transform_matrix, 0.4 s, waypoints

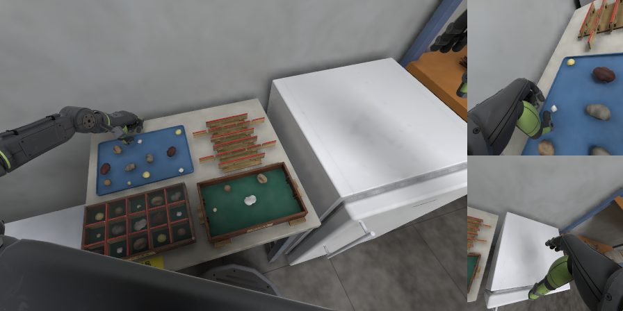R 471 -259 443, 0 0 -100, 100 0 0, 96, tips 15 -12 123, 21 106 124, 4 106 125, -13 107 122, -28 104 102. L 510 455 32, 3 -1 -100, -98 20 -3, 12, tips 18 -28 106, 17 -67 107, 6 -43 74, -10 -40 66, -21 -39 59. Base. Head 12 56. Camera 92 15 658, 54 11 -83, 20 -98 0
right matrix: 0.001 1.000 -0.002 0.471 1.000 -0.001 0.000 -0.259 0.000 -0.002 -1.000 0.443; gripper: 0.096; thumb: 0.015 -0.012 0.123; index: 0.021 0.106 0.124; middle: 0.004 0.106 0.125; ring: -0.013 0.107 0.122; little: -0.028 0.104 0.102
left matrix: -0.199 -0.980 0.029 0.510 -0.980 0.199 -0.008 0.455 0.002 -0.030 -1.000 0.032; gripper: 0.012; thumb: 0.018 -0.028 0.106; index: 0.017 -0.067 0.107; middle: 0.006 -0.043 0.074; ring: -0.010 -0.040 0.066; little: -0.021 -0.039 0.059
base: 0.000 0.000 0.000
head: 0.204 0.980

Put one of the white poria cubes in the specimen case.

right matrix: 0.000 1.000 -0.001 0.471 1.000 0.000 0.001 -0.258 0.001 -0.001 -1.000 0.443
left matrix: -0.200 -0.979 0.027 0.506 -0.980 0.200 -0.008 0.449 0.002 -0.028 -1.000 -0.001; ring: -0.010 -0.040 0.067
base: 0.000 0.000 -0.001
